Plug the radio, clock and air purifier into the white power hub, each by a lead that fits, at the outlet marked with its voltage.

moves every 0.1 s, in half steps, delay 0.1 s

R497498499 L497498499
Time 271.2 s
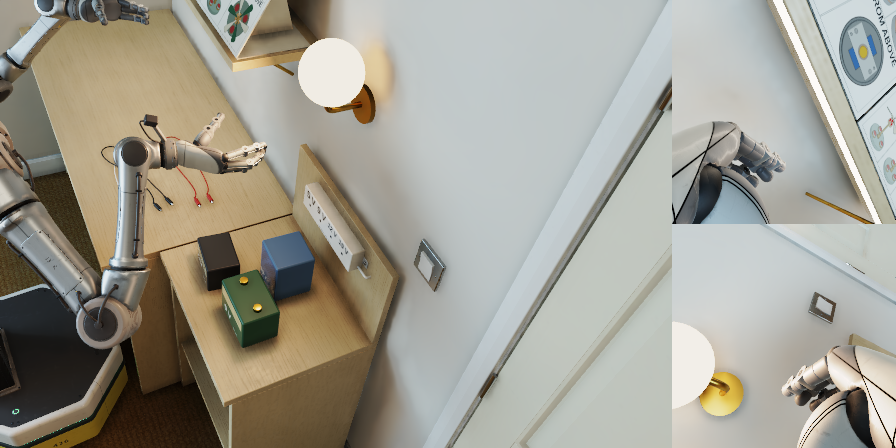C547 R478727514560491580579521443104t509490633i525612635m507613635r489613631e424778420 L387738639568486428427489433104t509510633i525388635m507387635r489387631e279807637

Li499500500m500502500
Li497500500m499521498r499511501
Li494500500m498547484r499545493
Li493500500m500559458r500563468
Lm501542454r501555443
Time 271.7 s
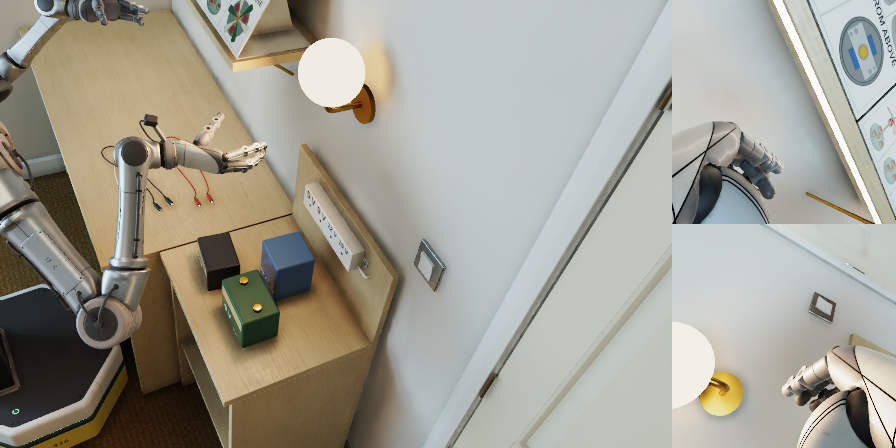C547 R478727514560491580579521443104t509490633i525612635m507613635r489613631e424778420 L387738639568486428427488433089t509510633i520388635m505423627r487417630e279807637

Li497500500m502518466r502526449
Lr501505472
Lm500502493r500500492
Lm500500495r500499498
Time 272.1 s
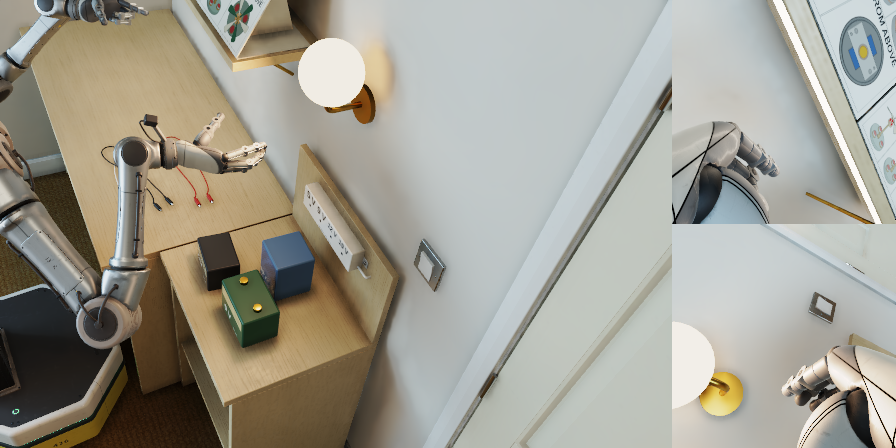C547 R478727514560491580579521443104t509490633i525612635m507613635r489613631e424778420 L387738639568486428427488433074t509510633i516388634m507453585r489457573e279807637

Rt500498500i500503499m500501500 Lr500500499
Rt499491496i500512494m500507496r500503498
Rt498481490i500522486m500514491r500512493
Rt497476485i500525480m500522485r500520487
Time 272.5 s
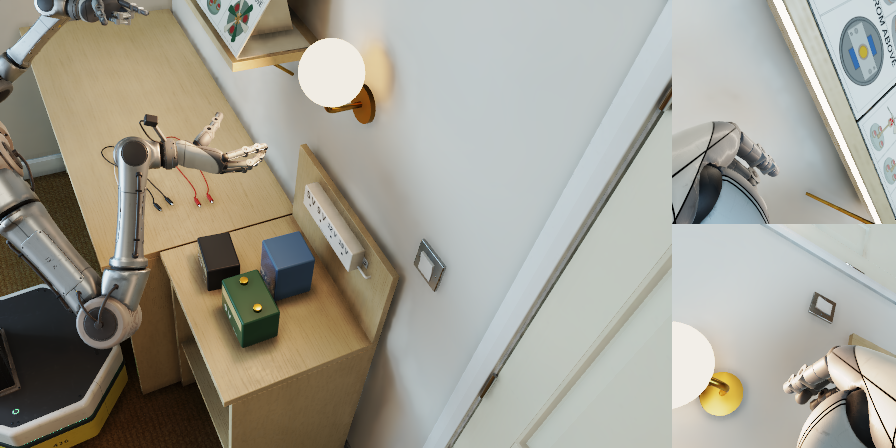C547 R478727514560491580579521443104t508485631i525618633m507616633r489615630e424778420 L387738639568486428427489433074t509510633i516388634m507453580r489457572e279807637

Rt498480487m500520484r500521484
Rt499488491r500518484
Rt500495495i500505495m500509491
Rr500506494
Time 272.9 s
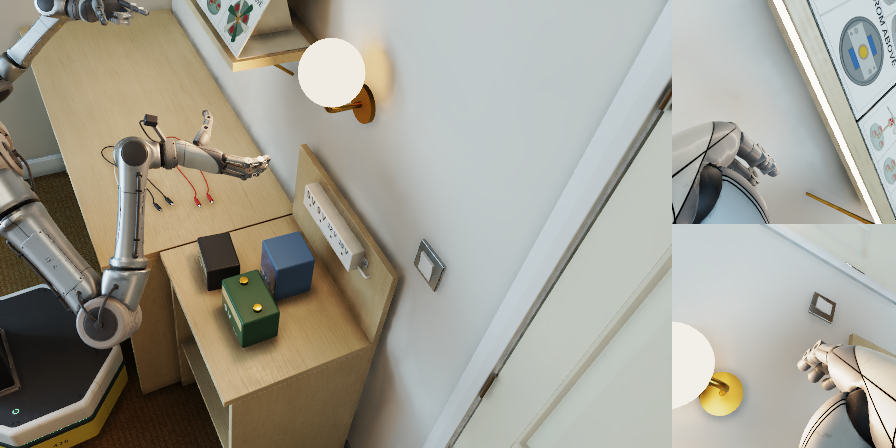C547 R478727514560491580579521443104t506462617i525640614m507638616r489639612e424778420 L387738639568486428427489433074t509510633i516388634m507453580r489457572e279807637

hold
hold
hold
L500498496
L507496486500504500500
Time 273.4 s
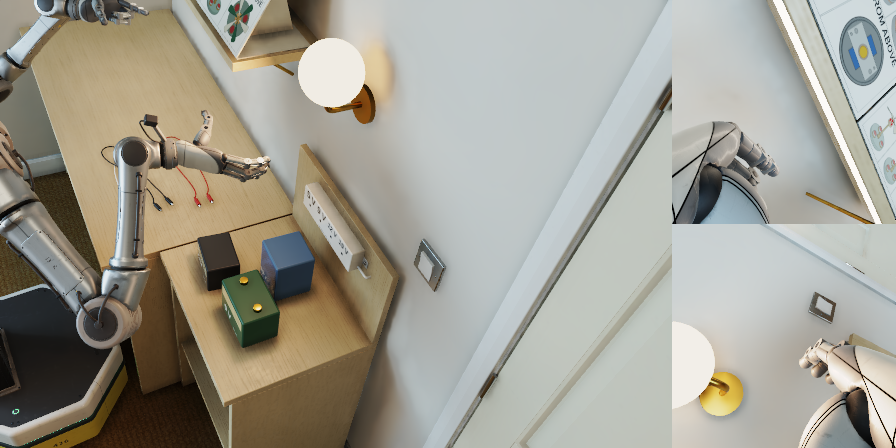C547 R478727514560491580579521443104t506461615i525643612m507643612r488643608e424778420 L387738639568486428427488433074t509510633i516388634m507453580r489457572e279807637

L519492473501510502500
L531488455500516504500e526478530
L541486437501522508500e533466542
L545486420502526510500e544458549
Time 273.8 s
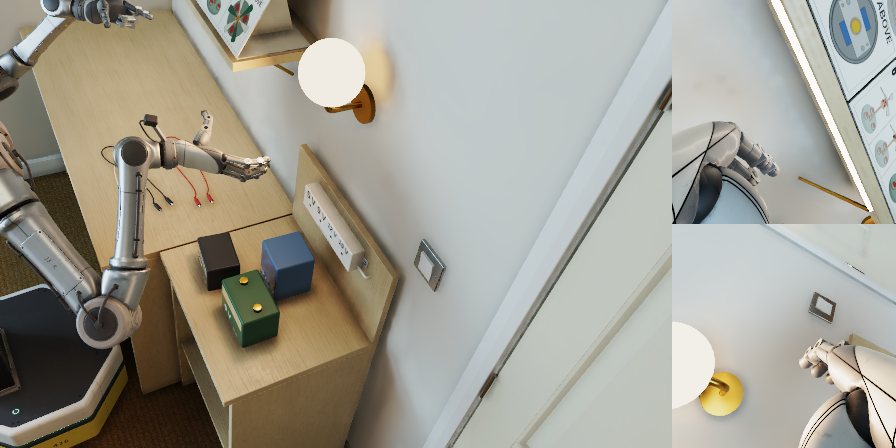C547 R478727514560491580579521443104t506461615i525643612m507643612r488643608e424778420 L392736631562488422421487440074t509510633i516388634m507453580r489457572e283805640

L546488407504530514500e553450554
L545494396506532519500e557438558
L542502389507532523500e561424561
L536512389510532528500e561412561
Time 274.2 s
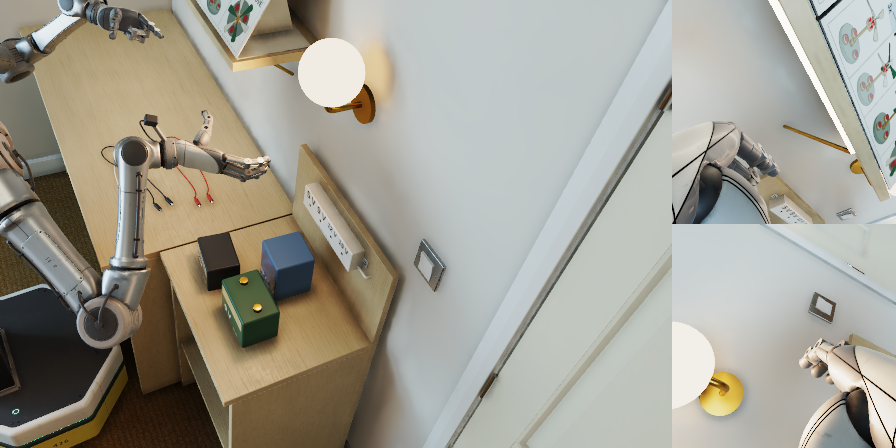C547 R478727514560491580579521443104t506461615i525643612m507643612r488643608e424778420 L402735610544496410412478458074t509510633i516388634m507453580r489457572e294795651

L527526395514530533500e558400560
L518538408516524537500e551392554
L509548423519518540500e545384550
L500556444520512542500e538378543
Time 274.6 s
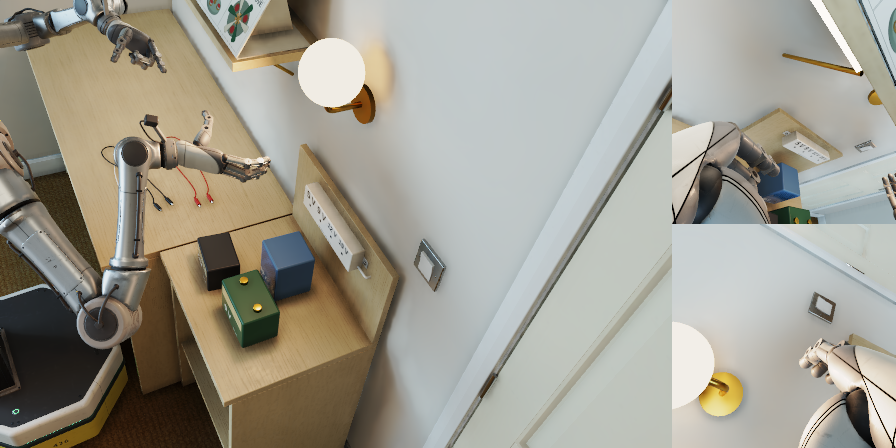C547 R478727513560491580579522443104t506461615i525643612m507643612r488643608e424778420 L407743588523513404413459473074t509510633i516388634m507453580r489457572e306775663

L493564468520504543500e529374533
L489566494522496543500e514372529
L485562515522490543500e509374520
L482556534522484541500e499382513
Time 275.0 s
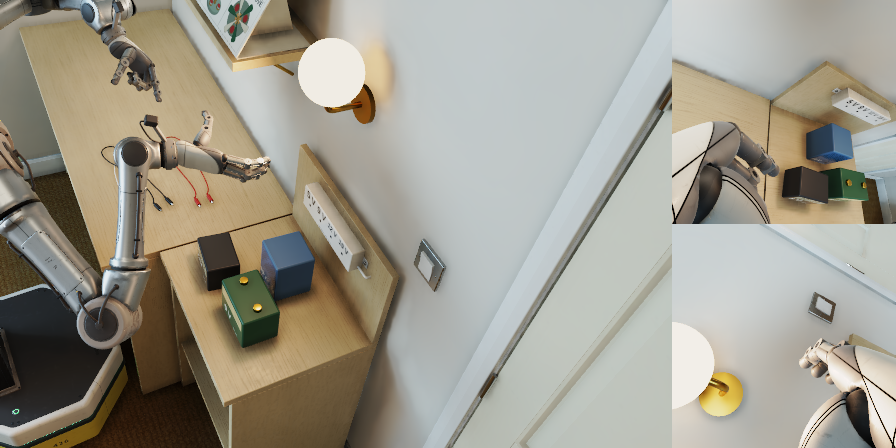C547 R478727513560491580579522443104t506461615i525643612m507643612r488643608e424778420 L406758583515533407428438467074t509510633i516388634m507453580r489457572e311749671

Re501498502 L477548549520480537500e490392506
L475540558518476532500e481406501
L473532564516474528500e481414495
L473526564513474525500e476426495
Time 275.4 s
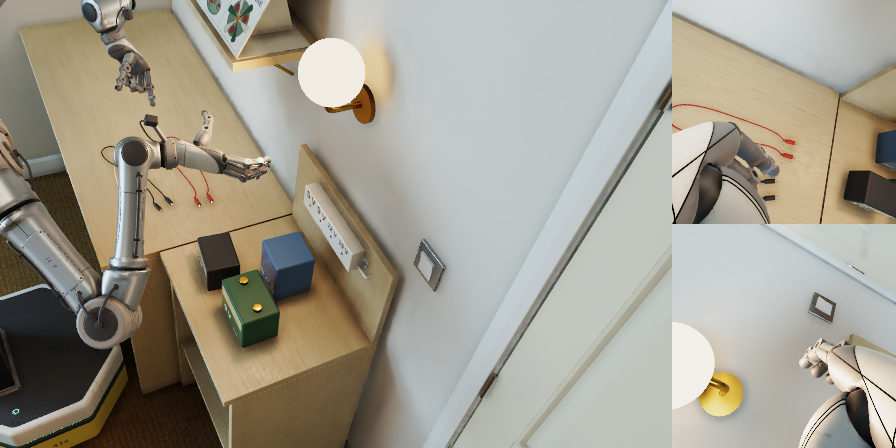C547 R478727513560491580579522443104t506461615i525643612m507643612r488643608e424777420 L401769594519548414453428449074t509510633i516388634m507453580r489457572e308726673

L474518561511474521500e475438493
L478512555509476516500e477448492
L478510546505480513500e478462494
L482506534505486511500e489470494
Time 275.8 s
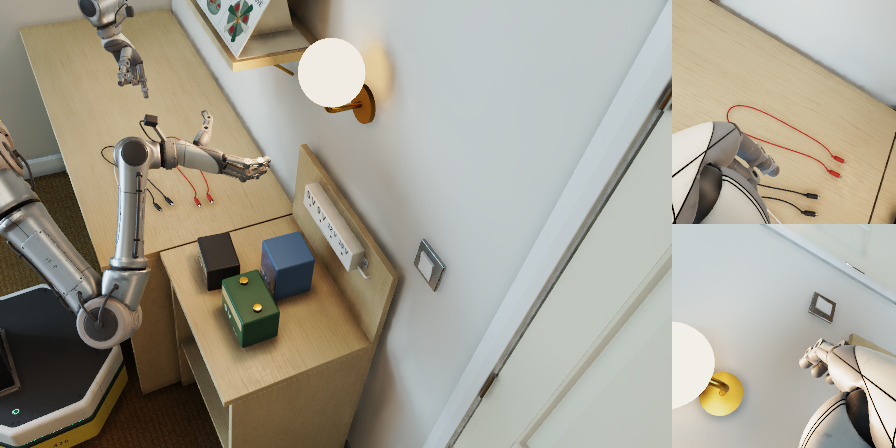C547 R478727513560491580579521443104t506461615i525643612m507643612r488643608e424778420 L397773607527556422474426438074t509510633i516388634m507453580r489457572e302712671

L486502523503490507500e492482497
L490500513503494503500e497492497
hold
L498498501
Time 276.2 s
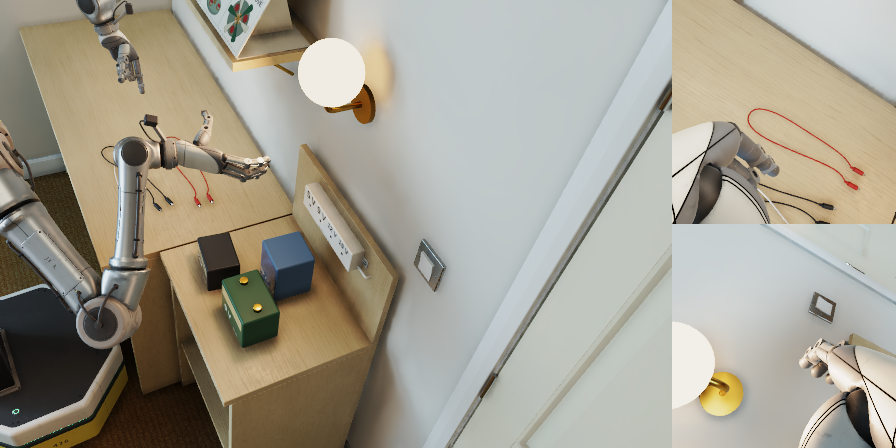C547 R478727514560491580579522443104t506461615i525643612m507643612r488643608e424777420 L394774612530559425482426435074t509510633i516388634m507453580r489457572e298707670

L499498498500500500500
hold
hold
hold
B500499500
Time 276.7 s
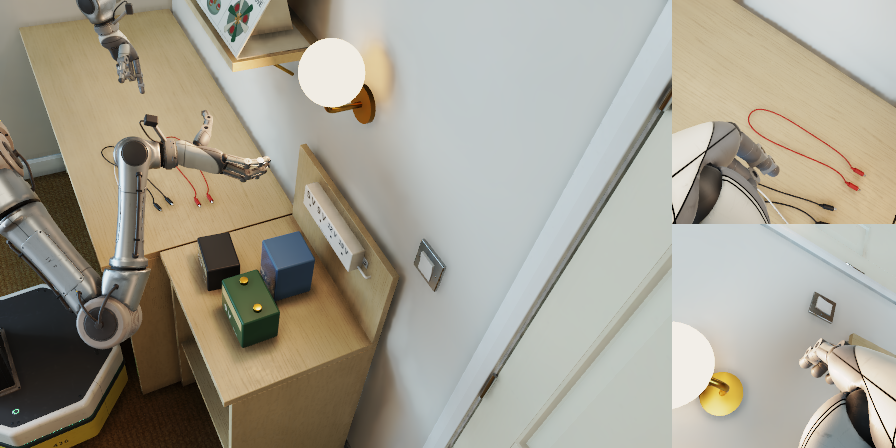C547 R478727514560491580579522443104t506461615i525643612m507643612r488643608e424777420 L394774612530559425482426435074t509510633i516388634m507453580r489457572e298707670

B498492499
B494480499
B490468498
L501494487 B487457497
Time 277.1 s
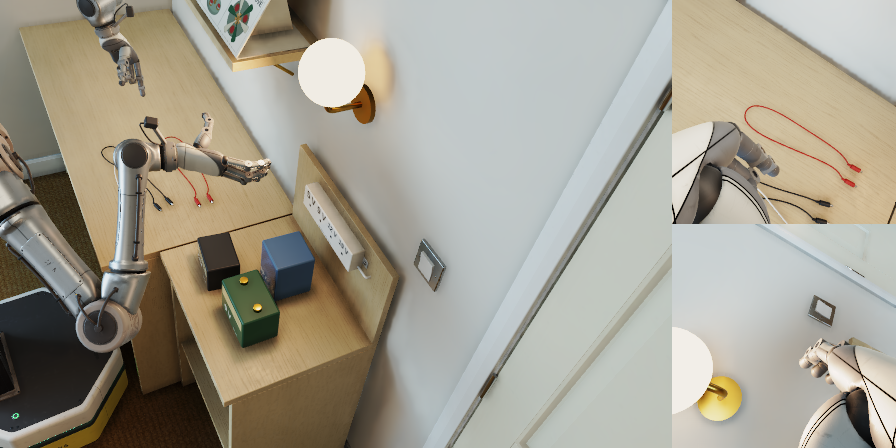C547 R479727509560492580579521443104t506461615i525643612m507643612r488643608e425777416 L396774607530558424482426436074t509510633i516388634m507453580r489457572e300707667

B485448496
B483442496
B482440495
B483441496
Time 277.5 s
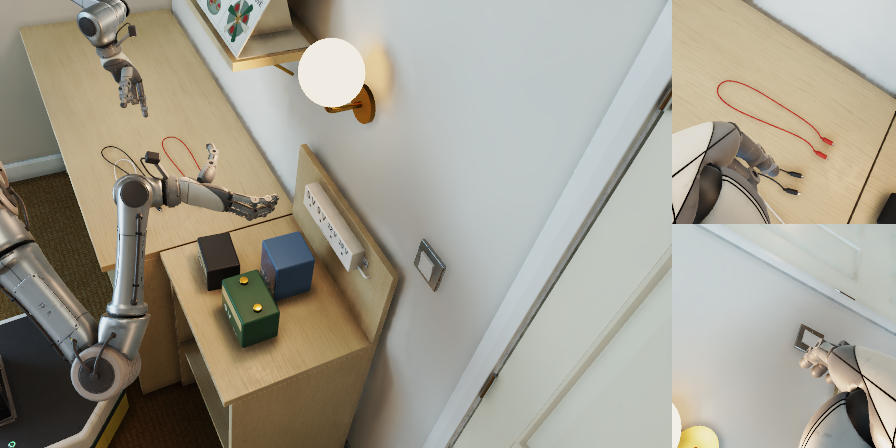C547 R485727482561491579578522442104t506461615i525643612m507643612r488643608e429777393 L403774582529559424481426435074t509510633i516388634m507453580r489457572e307707645

B484445496
B486453496
B489463497
B493475498
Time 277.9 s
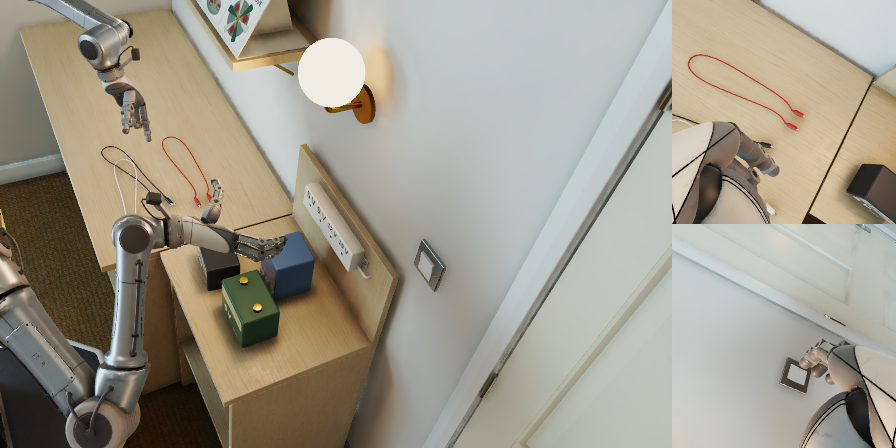C547 R491727457562491578578522441104t506461615i525643612m507643612r488643608e433777368 L410774557528559424480426435074t509510633i516388634m507453580r489457572e314707622

B497488499
B501492500
B504485499
B507472498
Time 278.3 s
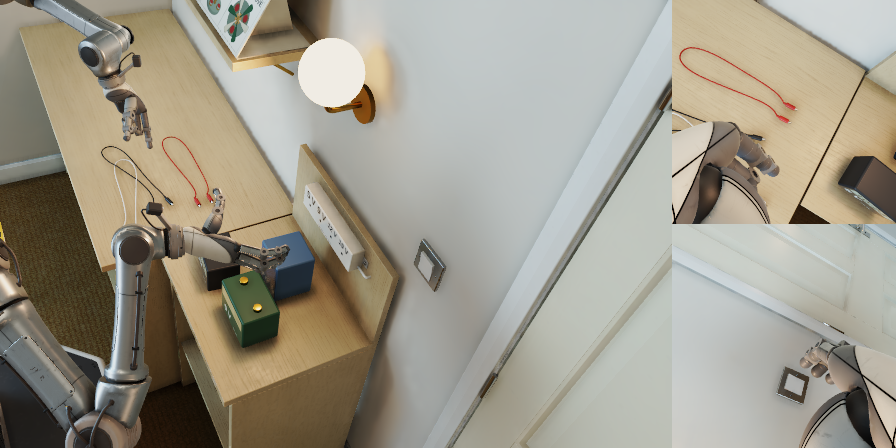C547 R492727453562491578578521441104t506461615i525643612m507643612r488643608e436777361 L412774553528559424480426436074t509510633i516388634m507453580r489457572e317707614

B511460497
B514450497
B515444496
B516441496
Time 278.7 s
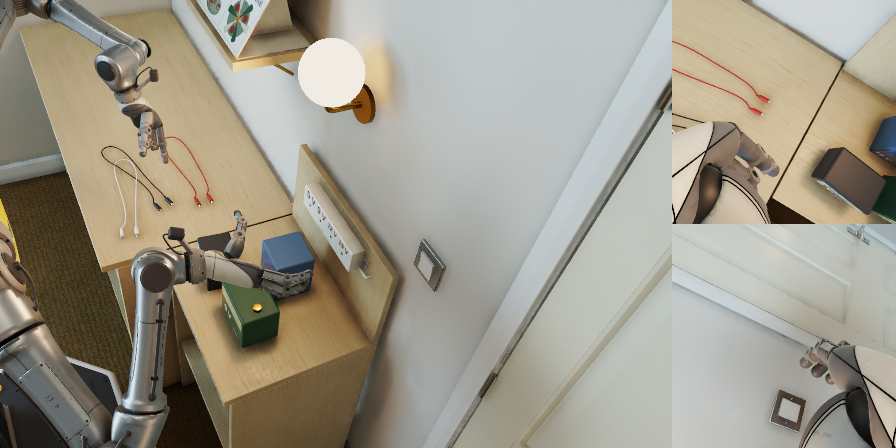C547 R506727436563491577577522440104t506461615i525643612m507643612r488643608e446778347 L426774537527559424479426436074t509510633i516388634m507453580r489457572e331707602

B516440497
B515443497
B513450496
B511458497
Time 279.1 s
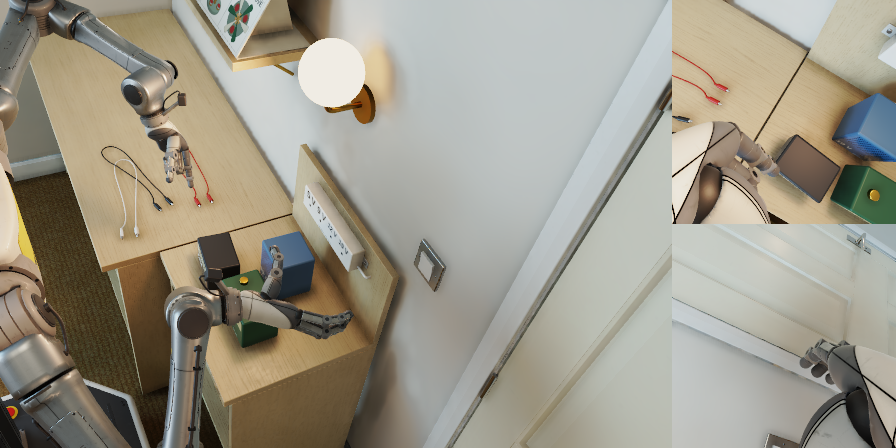C547 R524727416563491577576522439104t506461615i525643612m507643612r488643608e463777327 L445774518526559424479426436074t509510633i516388634m507453580r489457572e349707583

B509469498
B505481499
hold
hold
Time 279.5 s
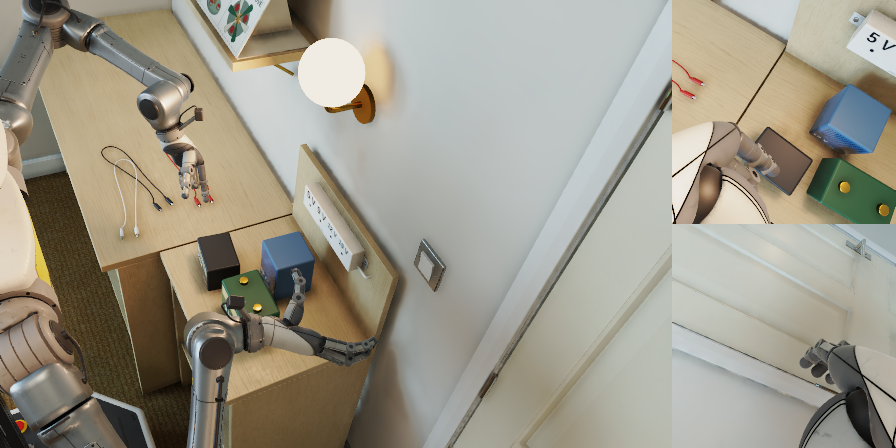C547 R533728406564491577576522439104t506461615i525643612m507643612r488643608e473777316 L454774508525559424479426436074t509510633i516388634m507453580r489457572e360707573

hold
hold
hold
hold
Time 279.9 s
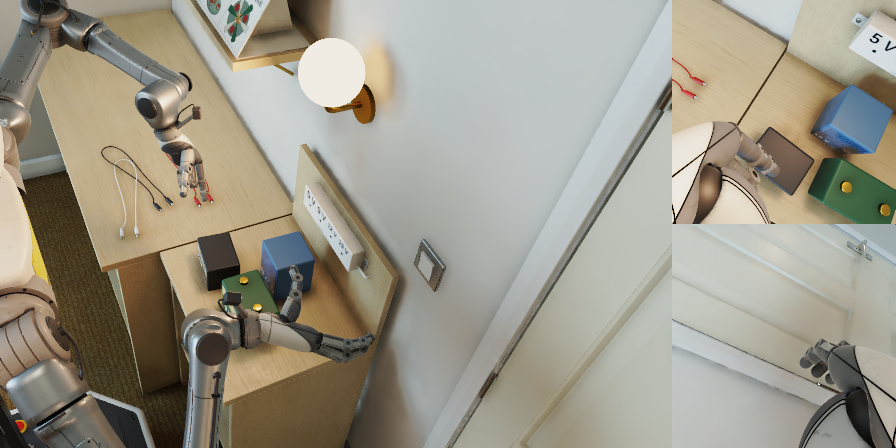C547 R531727407564491576576521439104t506461615i525643612m507643612r488643608e472777316 L453774509526559423478426436074t509510633i516388634m507453580r489457572e361707573

hold
hold
hold
hold
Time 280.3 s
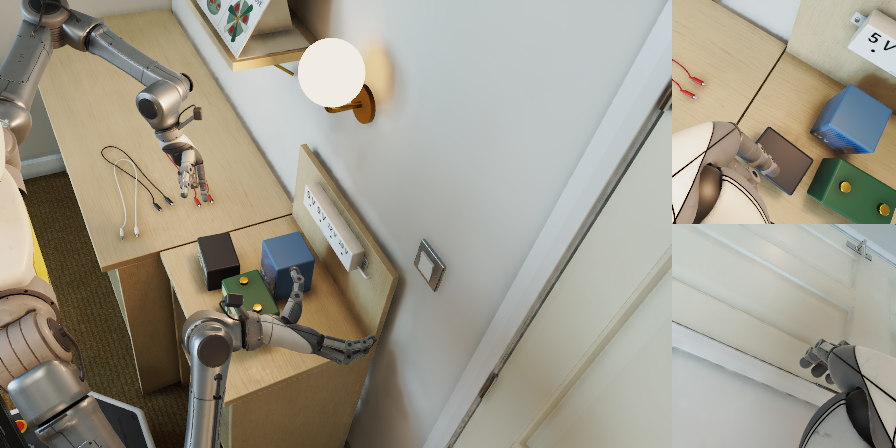C547 R532727406564491576576521439104t506461615i525643612m507643612r488643608e472777316 L453774509526559423478426436074t509510633i516388634m507453580r489457572e361707573

hold
R498502505500496500500
R496508521502490504500e503498501
R491514541503480507500e506492500
R487522557505470511500e506488498
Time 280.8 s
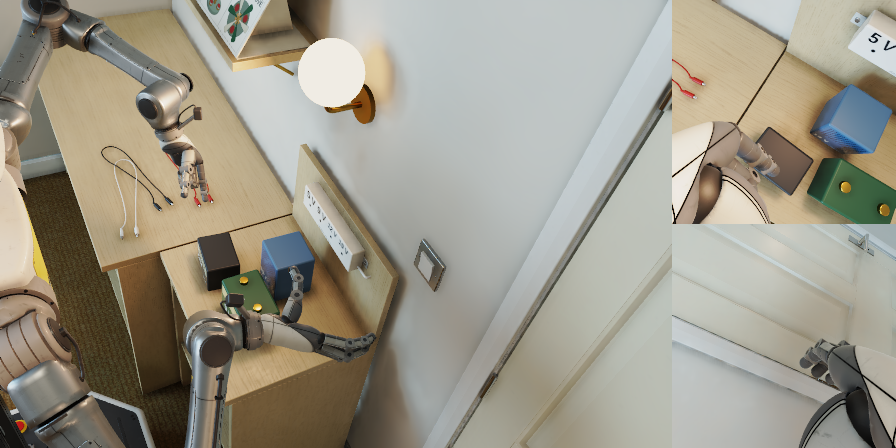C547 R531728409561492579578523442104t506461615i525643612m507643612r488643608e473777316 L453774509526559423478426436074t509510633i516388634m507453580r489457572e361707573

R481532573508462514500e507484495
R472538583513456521500e508480492
R462542585519450529500e507476491
R457542583526448535500e506472489
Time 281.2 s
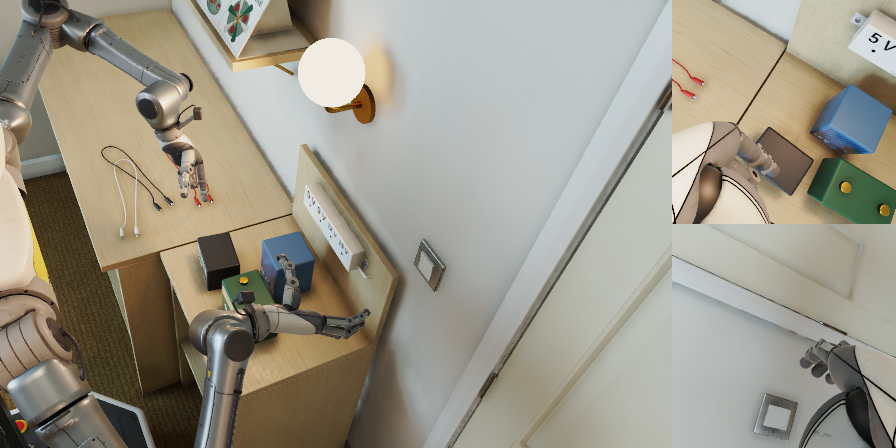C547 R527735425540492591587535465104t506461615i525643612m507643612r488643608e474774316 L453774509526559423478426436074t509510633i516388634m507453580r489457572e361707573

R455538573531450543500e506470489
R460532560540454553500e506464484
R475522543546460559500e506458482
R499512522552472563500e505460485
